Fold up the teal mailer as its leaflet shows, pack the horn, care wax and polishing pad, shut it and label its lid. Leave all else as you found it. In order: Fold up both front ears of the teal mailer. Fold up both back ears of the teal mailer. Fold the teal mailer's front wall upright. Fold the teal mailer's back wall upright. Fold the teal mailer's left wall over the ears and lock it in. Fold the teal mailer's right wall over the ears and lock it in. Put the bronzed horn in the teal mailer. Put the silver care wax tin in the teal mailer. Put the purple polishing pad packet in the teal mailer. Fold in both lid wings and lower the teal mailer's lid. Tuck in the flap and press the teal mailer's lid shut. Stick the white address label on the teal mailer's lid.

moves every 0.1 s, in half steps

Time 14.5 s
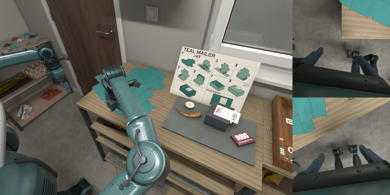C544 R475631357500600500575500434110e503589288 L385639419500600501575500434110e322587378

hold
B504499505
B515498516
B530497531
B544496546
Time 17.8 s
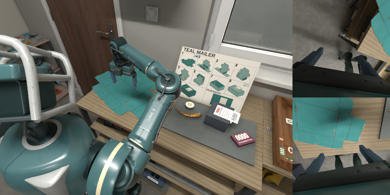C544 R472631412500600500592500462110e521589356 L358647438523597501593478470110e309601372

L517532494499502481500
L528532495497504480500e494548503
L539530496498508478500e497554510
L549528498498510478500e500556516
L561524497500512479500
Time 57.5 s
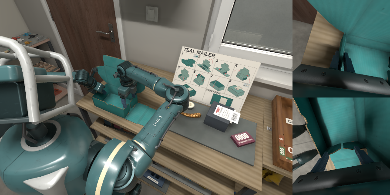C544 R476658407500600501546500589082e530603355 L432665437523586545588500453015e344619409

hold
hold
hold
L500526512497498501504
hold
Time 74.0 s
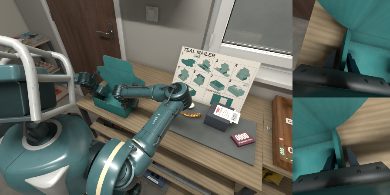C544 R481671413522587543589501453035e530599353 L432671438521588541589500454034e345621410

R510404494500506500500 L497414496
R524388486499512502514e514442462 L493398487
R556404474497526505500e529452448 L488400468494498503500
R586428461494542510500e544472438 L481406448487498507500
R605454456492550514500e551490432 L474418431483498509500
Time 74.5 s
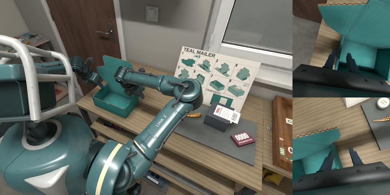C544 R493646408526590536578503437049e537587341 L429645431520590538589500454034e345610409

R614468456492554514500e550500432 L465428423482496508500
R619476459491552511500e547508432 L454442419475496511500
R621482460491550511500e542512437 L445450419465494517500
R624490462493550512500e538516441 L439460420457492520500e487470486
R624500466493550512500e531520449 L437468424457492520500e477468480
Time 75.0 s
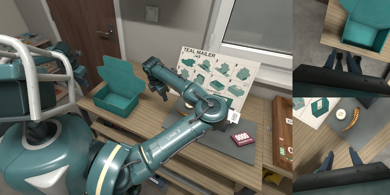C544 R525639397527595517539506408049e549589323 L417630410507599514591499459034e342601406

R624514475491548511500e524524461 L441476437469494515500e471478477
R622530483492544510500e518526476 L452480455484498507500
R614550488493542508500 L472490475
R601564492493538508500
R568574497497524505500
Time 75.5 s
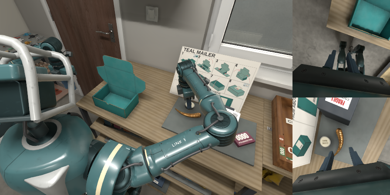C544 R557649392520598500498501400049e555597317 L407625399501600500592500461034e336598402

R535570499 L500502500
R514542499501500498500
hold
hold
R497500501
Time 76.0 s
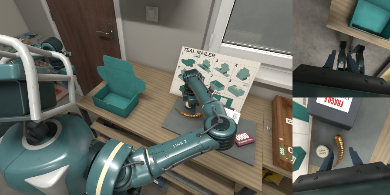C544 R562659391520598499494500400049e556602317 L407626399500600500592500461034e336598402

R499502502500500500503
R502514501
R506530501500502500500
R510544499e501508503
R510550499500502500500
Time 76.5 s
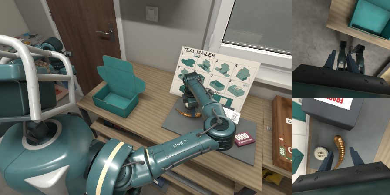C544 R562663392520598499493500400052e556603317 L407626399500600500592500461034e336598402

R509544500
R507536499
R505520498
hold
R500500500
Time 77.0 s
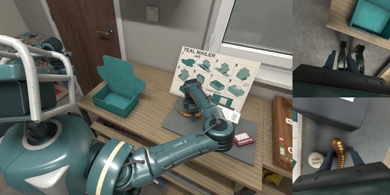C544 R564672391520598499493500400052e556606318 L407626399500600500592500461034e336598402

R500500500500500500497
R500500500500500500496
R500500500500500500497
hold
R500500500500500500497
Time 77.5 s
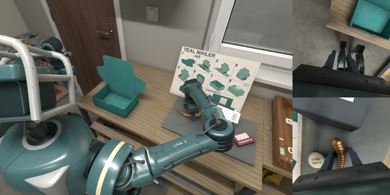C544 R564672391520598499493501400046e556606318 L407626399500600500592500461034e336598402

hold
R500500500500500500497
hold
R500500500500500500497
hold
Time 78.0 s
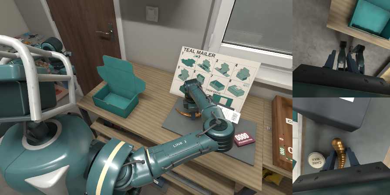C544 R564672391520598499493501400037e556606318 L407626399500600500592500461034e336598402

R500500500500500500497
hold
R500500500500500500497
hold
R500500500500500500497
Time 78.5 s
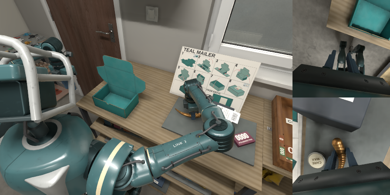C544 R564672391520598499493501400031e556606318 L407626399500600500592500461034e336598402

hold
R500502500500500500497
hold
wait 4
R496468500
R484436500
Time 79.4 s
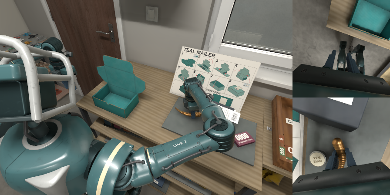C544 R564667391520598499493500400026e556605318 L407626399500600500592500461034e336598402

R453412501
R421412502500498500500e488458505
R400420504e483454514
R389434502500496500500
R380450506500488500500
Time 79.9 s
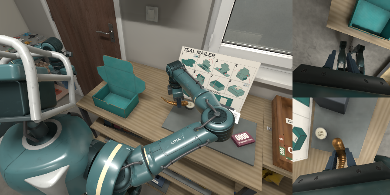C544 R539647392520598500496501400026e553595320 L407626399500600500592500461034e336598402

R377462511500478500500
R374474517499468502500e466470549
R371480517499464502500e461470554
R370488519500462500500e455476560
R373494523500460500500e448482565
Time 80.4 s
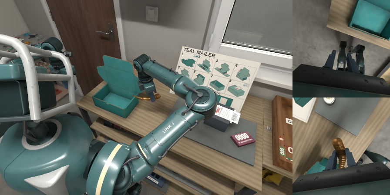C544 R504641396519598506527501404026e543588333 L407626399500600500592500461034e336598402

R373502530499460502500e441488568
R378510537499462502500e436496570
R388528552500466500500e429508575
R406544566502472501500e427522574
R429548566502478501500e437528559
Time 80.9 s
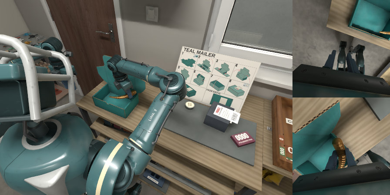C544 R475648410516598511556500417026e525588353 L407626399500600500592500461034e336598402

R454542554500484500500
R478524531502492501500
R494508510
R502500501502500501500
hold
hold
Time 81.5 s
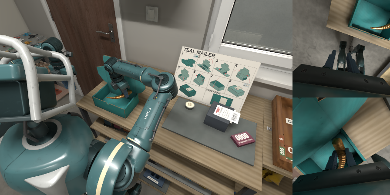C544 R470652415515598513560501420026e518592359 L407626399500600500592500461034e336598402

R502498501
R502506501
R503522502
R503542502
R502554501
R500560500
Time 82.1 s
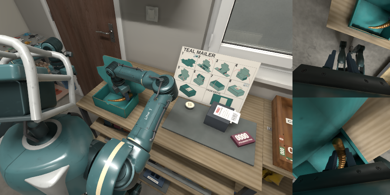C544 R471660416515598513560501420026e519596360 L407626399500600500592500461034e336598402

R498564499e500528509
R498558499e498522508
R500546500e500518504
R500530500
R500512500
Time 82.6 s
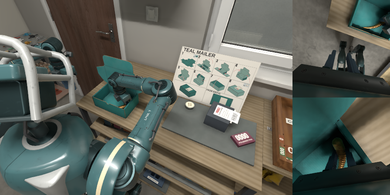C544 R471674416515598513560501420026e518602362 L407626399500600500592500461034e336598402

R500502500500500500511
hold
hold
hold
hold
hold
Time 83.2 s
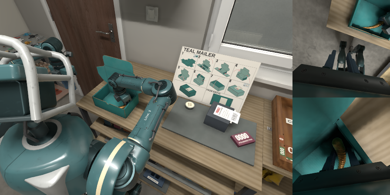C544 R471674416515598513560501420037e518602362 L407626399500600500592500461034e336598402

R502468501
R503432499
R509402496
R523390488500500500540e517444470
R550400473500500500540e540446453
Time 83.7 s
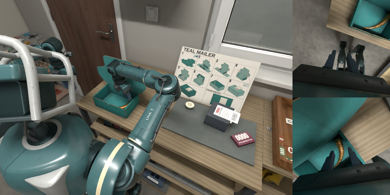C544 R474652414515598513560501420046e521593358 L406626399500600500592500461034e336599402

R578420459500500500537e561462440
R598444452e577480428
R609462453e577492424
R616474464498496499500e570504424
R620482478498492499500e561512428
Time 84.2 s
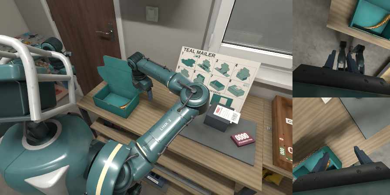C544 R499640403515598513561501421079e540588339 L407626399500600500592500461034e336598402

R624492491498486499500e551520437
R625498501498484499500e542522445
R626506508498482499500e532526458
R625508515500482500500e526524466
R624518516500488500500
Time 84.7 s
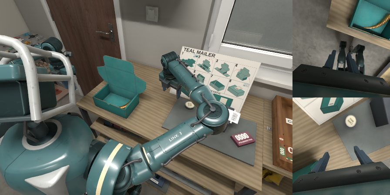C544 R537640404513598515573501432079e551594325 L407625399500600500592500461034e336598402

R621528517500494500500
R613544519
R598560521
R564570517
R529568514e500522512
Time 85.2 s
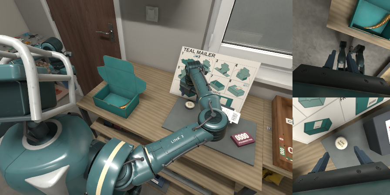C544 R561655409512598515574501433079e553603325 L407626399500600500592500461034e336598402

R509542509
L500500500
R497500501
R497500501
hold
hold
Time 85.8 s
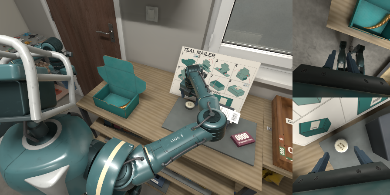C544 R562659409513598515574501433079e553605326 L407626399500600500592500461034e336598402

R502514501500500500508
R505530503
R507544504
R508550507
R506546506
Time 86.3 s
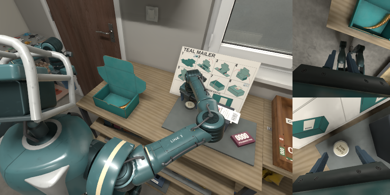C544 R563667410513598515574501433087e553609327 L407626399500600500592500461034e336598402

R504536505
R503520504
hold
hold
R500498500500500500497
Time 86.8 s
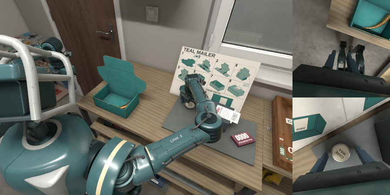C544 R564672411513598515574501433087e553611328 L407626399500600500592500461034e336598402

R500500500500500500496
R500500500500500500497
hold
R500500500500500500497
hold
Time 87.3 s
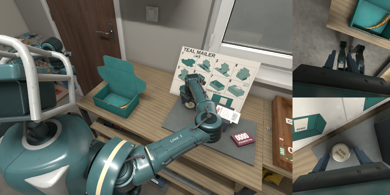C544 R564672411513598515574501433078e553611328 L407626399500600500592500461034e336598402

R500500500500500500497
hold
R500500500500500500497
hold
R500500500500500500497
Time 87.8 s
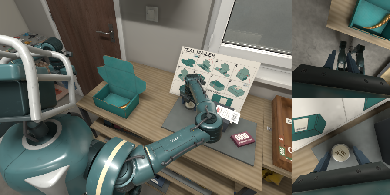C544 R564672411513598515574501433072e553611328 L407626399500600500592500461034e336598402

hold
R500500500500500500497
hold
R500500500500500500497
hold
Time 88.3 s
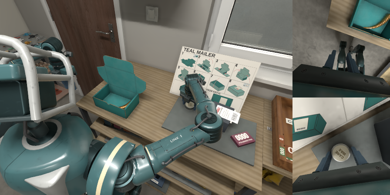C544 R564672411513598515574501433063e553611328 L407626399500600500592500461034e336598402

R500500500500500500497
hold
R500500500500500500497
hold
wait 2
R500500500500500500497
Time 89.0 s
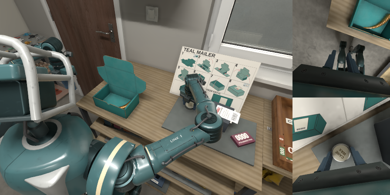C544 R564672411513598515574501433057e553611328 L407626399500600500592500461034e336598402

hold
hold
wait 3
R494470499
R481440496500498500500
R445428488500492500500e502464485
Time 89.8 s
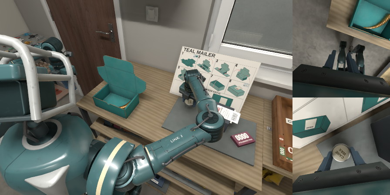C544 R561664411512598515575501434055e553608327 L407626399500600500592500461034e336598402

R411434478500486500500e503460479
R394442473500484500500e502466480
R386450471500482500500e499470486
R382456473500480500500
R380460477499480502500
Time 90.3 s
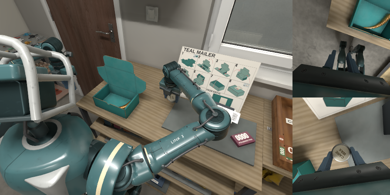C544 R531649403510598518585501447055e553599323 L407626399500600500592500461034e336598402

R377464482497476501500
R377466486499470502500
R376472493500462500500e471474539
R373478498500454500500e462470548
R373486509499448502500
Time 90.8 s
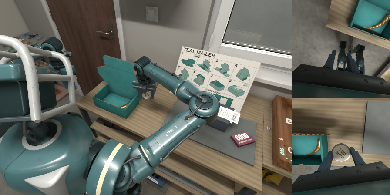C544 R497642401504598520598500479055e546593333 L407626399500600500592500461034e336598402

R375494519499448502500
R380506531499460502500
R386518544500474500500e428500576
R394534558502484501500e419506576
R406544566502492501500e417518571
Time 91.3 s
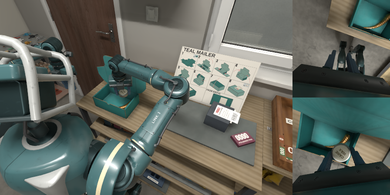C544 R468645411499598519600500507055e528592353 L407626399500600500592500461034e336598402

R425542561e427524558
R445532549500498500500e441520540
R473518528
R492506510502500501500
hold
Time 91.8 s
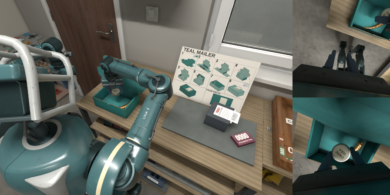C544 R456652421498598520600500509055e515596362 L407626399500600500592500461034e336598402

hold
R504516500
R508532498
R506548497
R503558499
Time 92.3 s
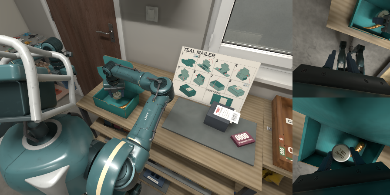C544 R457660421498598520600501509055e516599362 L407626399500600500592500461034e336598402

R500564500
R501562498e498526508
R501552498e500520504
R500538500e497518505
R500522500e499508502
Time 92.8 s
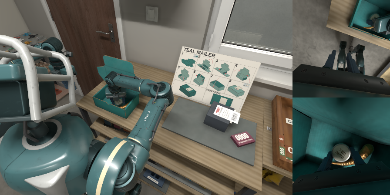C544 R457673421498598520600500509055e516606364 L407626399500600500592500461034e336598402

R500508500500500500511e500502500
hold
hold
hold
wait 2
R500468500
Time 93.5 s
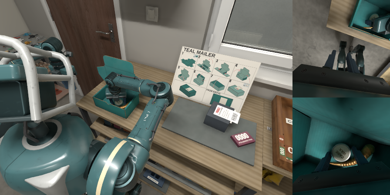C544 R457674421498598520600500509066e516607364 L407626399500600500592500461034e336598402

R503434499
R516408493
R534400485500500500540
R562414471500496500540e552456456
R587438455500494500539e575470439
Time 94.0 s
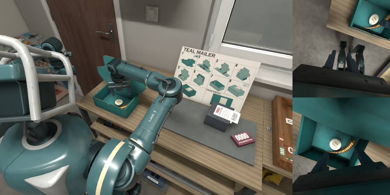C544 R464652417498598520599500510080e523596357 L407626399500600500592500461034e336598402

R603458447499492502500e585482426
R606470445497492501500
R609478444498492499500
R611482445498492499500
R614486444498494499500
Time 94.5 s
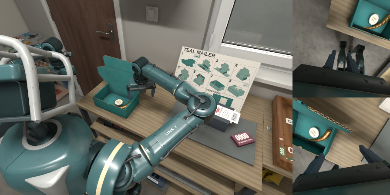C544 R493643402496598520598501518110e545596335 L407626399500600500592500461034e336598402

R611486445500494500500e555514405
R611488445500494500500e546516405
R612488448498494499500e537520409
R612490450498496499500e527520414
R613490449
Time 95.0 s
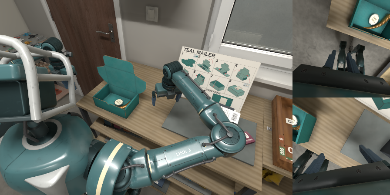C544 R527640386495598519597501523110e557601310 L407626399500600500592500461034e336598402

R613490449
R614490451
R613492453
R614492451
R616494452
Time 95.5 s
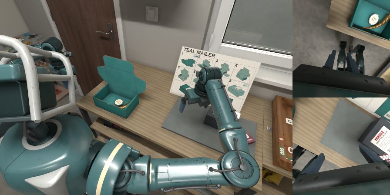C544 R558637373495598519597501523110e560607292 L407626399500600500592500461034e336598402

R615496454e499508465
R615498454e499504477
R615500454e499502486
R615506454
R616510457
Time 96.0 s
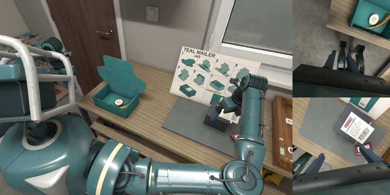C544 R590638360495598519597501523110e560609286 L407626399500600500592500461034e336599402

R612522459500498500500
R611534461
R603554468
R589570476
R557576493
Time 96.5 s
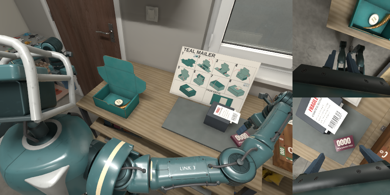C544 R616651351494598519597502523110e560610295 L407626399500600500592500461034e336598402

R521568507
R503542511e498508499
hold
R499500502
hold
R500502500
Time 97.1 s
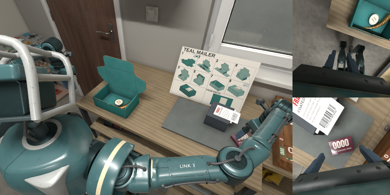C544 R617658352495598519597501523110e561612296 L407626399500600500592500461034e336598402

R499514502500498500500
R499530502500496500500
R497544505500496500500
R496550507500496500500
R498546508
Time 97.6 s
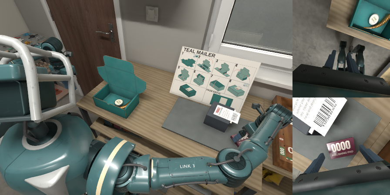C544 R617666353494598519597501526110e561615296 L407626399500600500592500461034e336598402

R499536506
R498520503
hold
hold
R501500498500500500497
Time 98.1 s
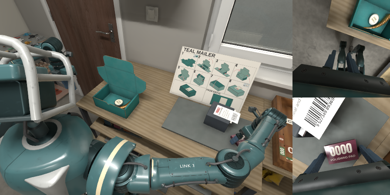C544 R616672354494598519596501526110e561617297 L407626399500600500592500461034e336598402

R500500500500500500496
hold
R500500500500500500497
hold
R500500500500500500497
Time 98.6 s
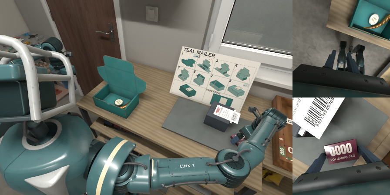C544 R617672354494598519596501527103e561617297 L407626399500600500592500461034e336598402

hold
R500500500500500500497
hold
R500500500500500500497
hold
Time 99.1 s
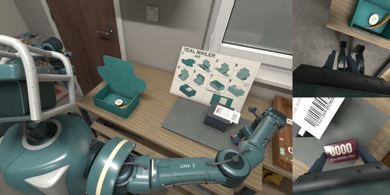C544 R617672354494598519596501527094e561617297 L407626399500600500592500461034e336598402

R500500500500500500497
hold
R500500500500500500497
hold
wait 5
R496468495
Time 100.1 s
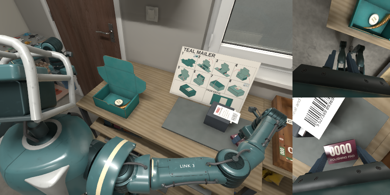C544 R616672354494598519596501527090e561617297 L407626399500600500592500461034e336598402

R486442488500498500500
R458444465500484500500
R428462444500468500500
R407474441500462500500
R391482453499460502500
